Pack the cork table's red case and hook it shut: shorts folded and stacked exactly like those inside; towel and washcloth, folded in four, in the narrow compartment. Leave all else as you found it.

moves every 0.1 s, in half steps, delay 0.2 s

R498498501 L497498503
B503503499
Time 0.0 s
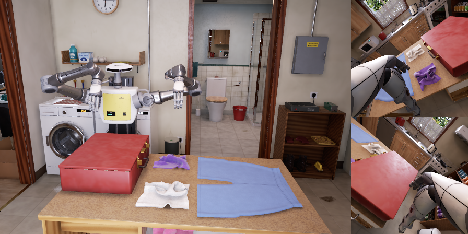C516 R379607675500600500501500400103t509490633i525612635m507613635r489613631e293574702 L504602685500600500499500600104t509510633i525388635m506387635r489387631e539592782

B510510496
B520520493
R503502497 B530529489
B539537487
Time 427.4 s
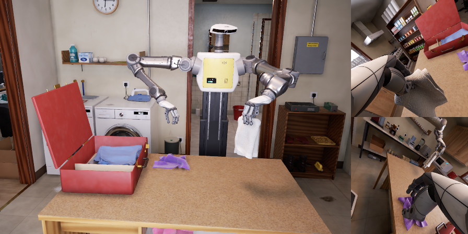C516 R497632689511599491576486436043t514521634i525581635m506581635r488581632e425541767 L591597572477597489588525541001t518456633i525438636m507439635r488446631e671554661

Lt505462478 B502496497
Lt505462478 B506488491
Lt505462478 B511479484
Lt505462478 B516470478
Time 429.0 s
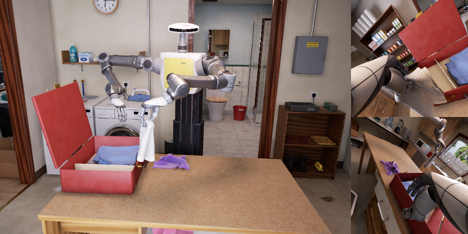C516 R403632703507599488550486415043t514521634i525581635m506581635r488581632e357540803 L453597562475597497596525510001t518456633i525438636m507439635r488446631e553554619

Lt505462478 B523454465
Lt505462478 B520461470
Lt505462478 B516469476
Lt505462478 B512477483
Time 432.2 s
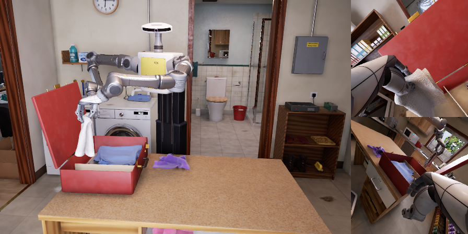C516 R363632720505599487537486408043t514521634i525581635m506581635r488581632e335541823 L391597573475597501597525495001t518456633i525438636m507439635r488446631e504554614

Lt505462478
Lt505462478
Lt505462478
Lt505462478
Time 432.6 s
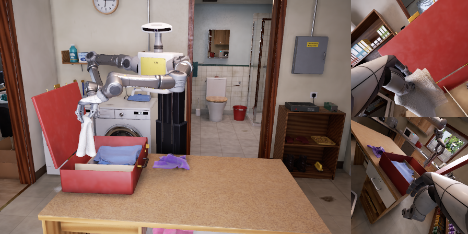C516 R363632720505599487537486408043t514521634i525581635m506581635r488581632e335541823 L391597573475597501597525495001t518456633i525438636m507439635r488446631e504554614

Lt505462478
Lt505462478
Lt505462478
Lt505462478
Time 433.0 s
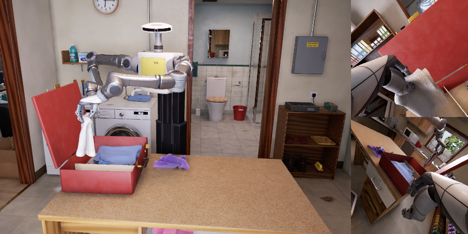C516 R363632720505599487537486408043t514521634i525581635m506581635r488581632e335541823 L391597573475597501597525495001t518456633i525438636m507439635r488446631e504554614

Lt505462478
L501498502t505462478
L493498502t505462478
L482498503t505462478
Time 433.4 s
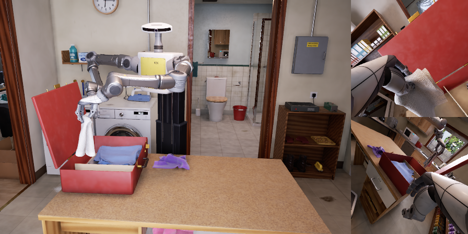C516 R363632720505599487537486408043t514521634i525581635m506581635r488581632e335541823 L391597573475597501597525495001t518456633i525438636m507439635r488446631e504554615

L476498506t505462478
L474498505t505462478
L476498504t505462478
L476498504t505462478
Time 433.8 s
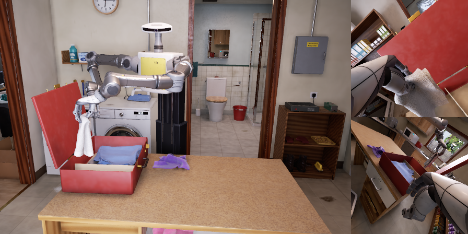C516 R363632720505599487537486408043t514521634i525581635m506581635r488581632e335541823 L387597574475597501597525495001t518456633i525438636m507439635r488446631e498554615

L476498504t505462478
L476496506499502502500t505462478
L486498505t505462478
Lt505462478
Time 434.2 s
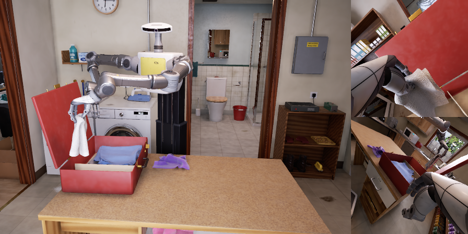C516 R363632720505599487537486408043t514521634i525581635m506581635r488581632e335541823 L382597574475597501597525495001t518456633i525438636m507439635r488446631e493554616

L504498501t505462478
Lt505462478
Lt505462478
Lt505462478
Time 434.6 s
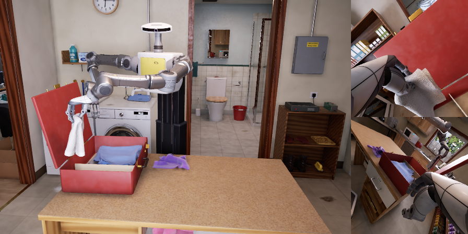C516 R363632720505599487537486408043t514521634i525581635m506581635r488581632e335541823 L379597574474597501596526495001t518456633i525438636m507439635r488446631e491554617

R503502503 L503502503t505462478
R504514501e497518495 L503512503t505462478e491512502
R504528501e497532495 L506526502t505462478e491528502
R504540501e497546497 L506540502t505462478e491542502
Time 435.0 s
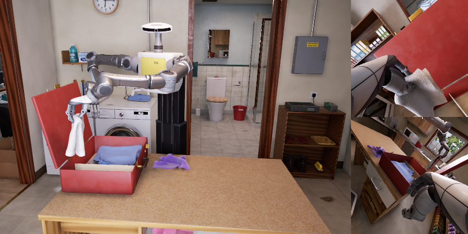C516 R363633721505599487537486408043t514521634i525581635m506581635r488581632e335542823 L379598574474597501596526495001t518456633i525438636m507439635r488446631e491555617

R502546501e499552498 L504546501t505462478e491546504
R504550501e497554497 L503550503t505462478e491548504
R504544501e497548495 L504544501t505462478e491544504
R504536501e499540498 L503536503t505462478e491540502
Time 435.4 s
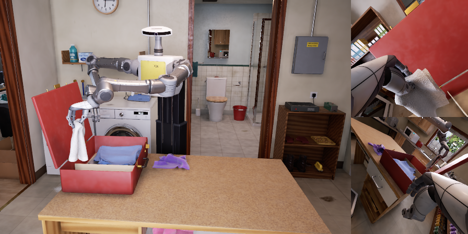C516 R363642720505599487537486408043t514521634i525581635m506581635r488581632e335552823 L379607574474597501596526495001t518456633i525438636m507439635r488446631e491564617

R503540503e499544498 L504538501t505462478e491544502
R503546503e499548498 L504542501t505462478e491548504
R504544501e497548495 L504544501t505462478e491548504
R504542501e497546495 L503542503t505462478e491546502
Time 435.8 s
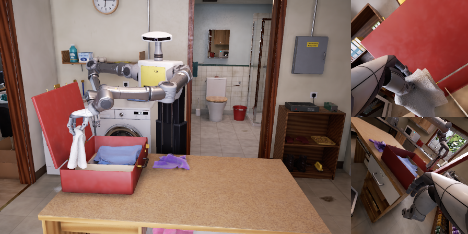C516 R363651721505599487537486408043t514521634i525581635m506581635r488581632e335561823 L379616574474597501596526495001t518456633i525438636m507439635r488446631e491573617

R504542501e499546498 L503542503t505462478e493546502
R504544501e499548498 L505542504t505462478e493548502
R504540501e499546498 L504540501t505462478e491546502
R504536501e499538496 L504534501t505462478e491542502
